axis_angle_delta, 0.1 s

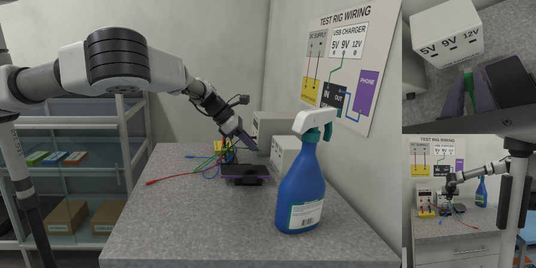R 859 230 90, 70 -6 -72, -9 -100 -1, 15. Base. Camera 737 -463 373, -6 94 -34, 100 6 0

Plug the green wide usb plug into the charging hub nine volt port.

position: 2.9 1.0 -1.2; rotation: -0.15 -0.40 0.90 8.3; gripper: 0.0
